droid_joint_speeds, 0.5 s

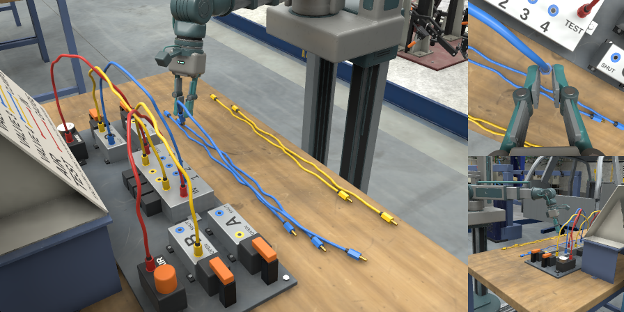R joints -23 93 71 68 3 -75 -9, 663 267 141, 26 16 -95, 52 -86 0, 13. Torso joints 700. Camera 1053 1131 633, -43 -71 -55, -85 53 -3

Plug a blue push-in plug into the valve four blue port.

[-0.04, -0.18, 0.023, 0.023, -0.17, 0.52, 0.34, 1.00, 0.000]
